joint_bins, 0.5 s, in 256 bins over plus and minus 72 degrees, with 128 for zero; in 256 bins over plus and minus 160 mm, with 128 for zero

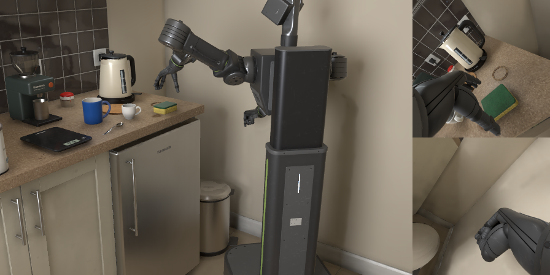R joints 77 17 -124 87 -4 -39 110, 564 24 744, 29 17 -94, 82 46 34, 0, tips 18 37 68, 14 40 105, 5 36 63, -8 34 56, -19 32 50. L joints 41 131 -47 144 70 -59 86, 306 450 1016, 0 0 -100, -69 -73 0, 81, tips 13 10 103, 18 -89 104, 3 -90 105, -11 -90 102, -24 -88 86. Torso joints 681. Camera -1706 630 1512, 93 -16 -34, -17 -99 1

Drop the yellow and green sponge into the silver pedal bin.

128 128 128 128 128 128 128 0 128 128 128 128 128 128 128 128 128 128 128 128 128 128 128 125 121 121 126 115 129 134 255 128 128 128 128 128 128 128 128 128 128 128 128 128 128 128 128
